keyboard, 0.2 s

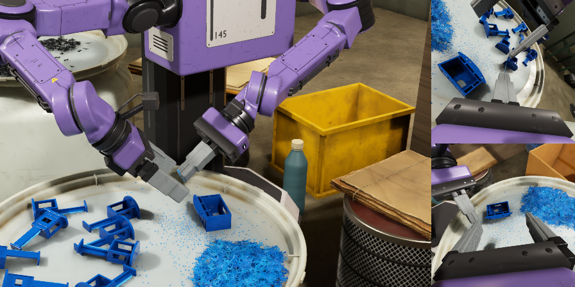R -65 579 1087, 70 69 19, 26 0 -97, 94. L -46 613 1178, -68 57 -46, -71 -38 59, 0. Camera 1229, 1 43 90, 100 -1 0

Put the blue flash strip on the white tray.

L> a9 f16 w1 k1 e1 l1
